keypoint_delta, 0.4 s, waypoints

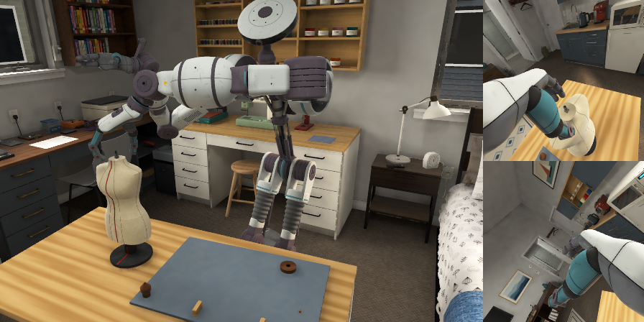R -548 97 1337, -10 -1 -100, -99 -4 10, 108, tips 22 -7 153, 33 119 155, 9 124 154. L -405 352 1044, -11 97 22, 91 1 42, 74, tips 21 -11 154, 30 -105 155, 6 -105 155. Camera 754, -1 35 94, 100 2 0

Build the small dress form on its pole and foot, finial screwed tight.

R545534426503543522566537485t500517500i500487500m500483500 L583473472493500509496501484t500501500i500500500m500499500
